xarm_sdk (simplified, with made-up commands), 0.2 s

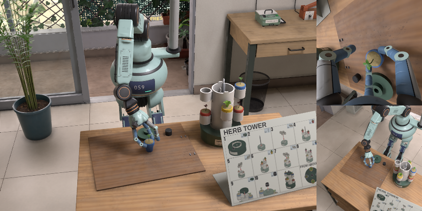R 578 -27 70, 36 41 -84, -54 -64 -55, 59, tips 0 -44 146, 29 16 148, -31 17 149. Base. Camera 2030 -200 1142, -85 12 -52, 16 99 -2
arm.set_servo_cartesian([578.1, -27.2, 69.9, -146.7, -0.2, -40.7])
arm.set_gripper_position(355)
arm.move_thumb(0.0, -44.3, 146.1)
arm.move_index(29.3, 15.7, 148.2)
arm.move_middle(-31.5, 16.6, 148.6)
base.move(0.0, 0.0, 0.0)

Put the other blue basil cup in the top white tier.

arm.set_servo_cartesian([578.2, -27.2, 82.1, -146.7, -0.2, -40.7])
arm.set_gripper_position(269)
arm.move_thumb(0.0, -44.1, 146.1)
arm.move_index(25.8, 15.9, 147.5)
arm.move_middle(-28.1, 16.3, 148.0)
base.move(0.0, -0.2, 0.0)
